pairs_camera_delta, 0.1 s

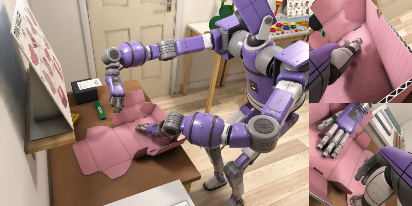R -173 18 1056, -24 85 47, 47 52 -71, 31, tips 15 24 125, 24 70 126, 6 70 126, -10 41 66. L 8 176 1045, -5 81 59, 63 48 -61, 35, tips 55 -104 74, 27 -147 92, 5 -160 93, -17 -148 93. Base. Camera 1538, 2 -81 -59

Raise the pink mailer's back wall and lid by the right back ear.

R: position x=+0 y=+21 z=+5 rotation rx=-0.2 ry=-0.9 rz=+0.6 grip=+1 thumb thumb_x=+0 thumb_y=+0 thumb_z=+0 index index_x=+0 index_y=+0 index_z=+0 middle middle_x=+0 middle_y=+0 middle_z=+0 ring ring_x=+0 ring_y=+0 ring_z=+0 | L: position x=+3 y=+12 z=+7 rotation rx=-3.1 ry=+2.3 rz=-3.4 grip=-15 thumb thumb_x=+0 thumb_y=+0 thumb_z=+0 index index_x=+0 index_y=+5 index_z=+6 middle middle_x=+0 middle_y=+11 middle_z=+14 ring ring_x=-2 ring_y=+7 ring_z=+6
